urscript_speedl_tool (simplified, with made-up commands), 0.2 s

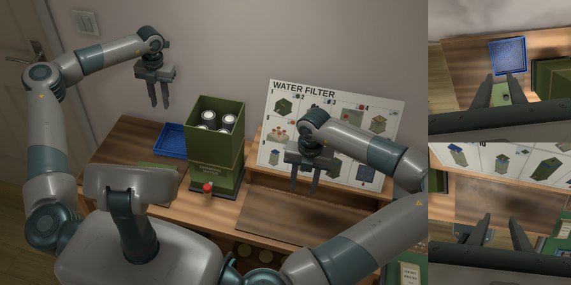R 225 999 762, 0 100 0, 96 0 -29, 46. L -229 952 1108, -1 100 0, 97 1 -26, 34. Base. Camera 1175, -3 72 69, 100 4 0

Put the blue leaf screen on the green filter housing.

right: speedl(in_tool([0.000, 0.000, 0.000, 0.00, 0.00, 0.00]), a=5)
right: rq_move(163)
left: speedl(in_tool([0.025, -0.072, 0.218, 0.01, 0.00, -0.02]), a=5)
left: rq_move(182)
set_base([0.000, 0.000, 0.00])
